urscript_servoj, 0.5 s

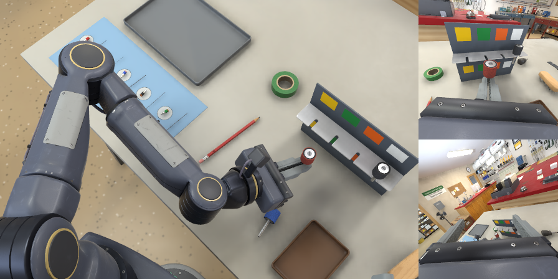R joints 35 -32 -2 143 81 65 81, 331 -195 1169, 81 59 -7, 51 -75 -42, 110. L joints 39 87 56 130 2 -72 90, 488 21 862, 86 -34 -38, -38 -93 -1, 5. Torso joints 494. Camera 174 -66 1623, 28 31 -91, 67 -74 -4
servoj([0.6043, -0.5531, -0.0291, 2.4956, 1.4183, 1.1373, 1.4209]) # right
rq_move(0) # right
servoj([0.6776, 1.5231, 0.9753, 2.2708, 0.0329, -1.2520, 1.5736]) # left
rq_move(244) # left
set_torso([0.494])

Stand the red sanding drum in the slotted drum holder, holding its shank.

servoj([0.6040, -0.5515, -0.0301, 2.4951, 1.4178, 1.1388, 1.4199]) # right
servoj([0.5971, 1.5608, 1.0077, 2.1817, 0.0714, -1.3027, 1.5753]) # left
rq_move(255) # left
